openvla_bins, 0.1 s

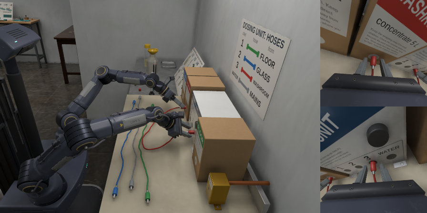R 138 120 1051, 74 39 55, 0 82 -57, 37. L 126 -6 1263, 77 63 11, 7 9 -99, 37. Base. Camera 1537, 4 -86 -50

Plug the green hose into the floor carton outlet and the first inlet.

118 127 116 126 131 133 86 120 122 125 130 121 126 86 128 128 128
